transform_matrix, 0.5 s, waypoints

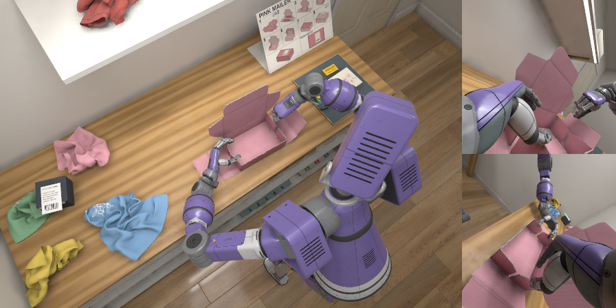R 492 -143 952, 25 -1 -97, 1 100 -1, 13, tips 15 27 124, 15 66 125, 7 43 70, -10 41 63. L 493 88 908, -10 -98 -19, -94 16 -31, 54, tips 16 -14 124, 21 -82 125, 4 -83 125, -12 -84 121. Base. Camera 31 455 2212, 32 -24 -92, -57 -82 2
right matrix: -0.967 0.009 0.253 0.492 0.008 1.000 -0.008 -0.143 -0.253 -0.006 -0.967 0.952; gripper: 0.013; thumb: 0.015 0.027 0.124; index: 0.015 0.066 0.125; middle: 0.007 0.043 0.070; ring: -0.010 0.041 0.063
left matrix: -0.330 -0.938 -0.102 0.493 -0.148 0.158 -0.976 0.088 0.932 -0.307 -0.191 0.908; gripper: 0.054; thumb: 0.016 -0.014 0.124; index: 0.021 -0.082 0.125; middle: 0.004 -0.083 0.125; ring: -0.012 -0.084 0.121
base: 0.000 0.000 0.000

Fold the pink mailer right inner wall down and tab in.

right matrix: -0.995 0.054 0.088 0.481 0.061 0.995 0.080 -0.178 -0.084 0.085 -0.993 0.993; gripper: 0.016; thumb: 0.015 0.025 0.124; index: 0.015 0.069 0.125; middle: 0.007 0.043 0.073; ring: -0.010 0.040 0.066
left matrix: -0.318 -0.943 -0.102 0.491 -0.152 0.157 -0.976 0.088 0.936 -0.295 -0.193 0.900; gripper: 0.066; thumb: 0.006 -0.002 0.123; ring: -0.015 -0.080 0.121
